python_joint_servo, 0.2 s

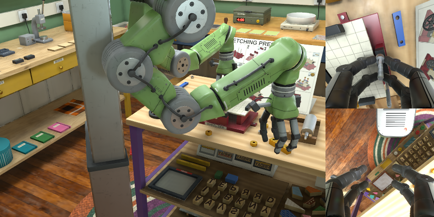R joints -3 -52 81 86 113 156 25, 346 -188 184, 0 0 -100, -3 100 0, 48, tips 18 -32 146, 18 32 147, -18 32 146, -18 -32 147. L joints 32 -14 54 64 138 132 -47, 429 379 93, 5 -9 -99, 86 52 0, 12, tips 19 14 146, 18 -14 146, -18 -7 144, -18 7 144. Torso joints 819. Base. Camera -131 -965 715, 18 88 -43, 98 -21 -4
right.servo_j([-0.058, -0.912, 1.421, 1.508, 1.973, 2.716, 0.435])
right.gripper.move(0.048)
right.move_thumb(0.018, -0.032, 0.146)
right.move_index(0.018, 0.032, 0.147)
right.move_middle(-0.018, 0.032, 0.146)
right.move_ring(-0.018, -0.032, 0.147)
left.servo_j([0.552, -0.243, 0.946, 1.113, 2.408, 2.301, -0.825])
left.gripper.move(0.012)
left.move_thumb(0.019, 0.014, 0.146)
left.move_index(0.018, -0.014, 0.146)
left.move_middle(-0.018, -0.007, 0.144)
left.move_ring(-0.018, 0.007, 0.144)
torso.move(0.819)
base.move(0.000, 0.000, 0.000)

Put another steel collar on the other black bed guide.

right.servo_j([-0.058, -0.912, 1.421, 1.507, 1.973, 2.716, 0.435])
left.servo_j([0.551, -0.237, 0.928, 1.114, 2.421, 2.280, -0.811])
left.gripper.move(0.000)
left.move_thumb(0.019, 0.009, 0.144)
left.move_index(0.019, -0.006, 0.143)
left.move_middle(-0.018, -0.006, 0.143)
left.move_ring(-0.018, 0.006, 0.143)
